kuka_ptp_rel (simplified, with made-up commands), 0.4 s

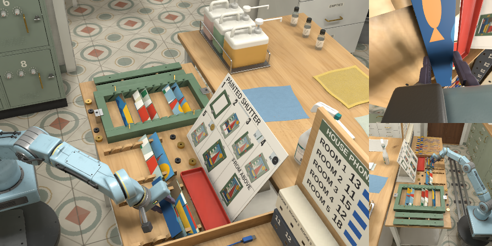R joints 60 51 14 45 0 72 -167, 563 -546 881, 61 -2 -79, 79 -2 61, 39. Torso joints 291. Base. Camera 329 -1312 1968, 28 69 -67, 93 -36 2

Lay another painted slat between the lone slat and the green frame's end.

PTP_REL {A1 -1.19, A2 -10.64, A3 1.31, A4 13.32, A5 2.70, A6 -5.76, A7 4.56}
GRIP(28.9)
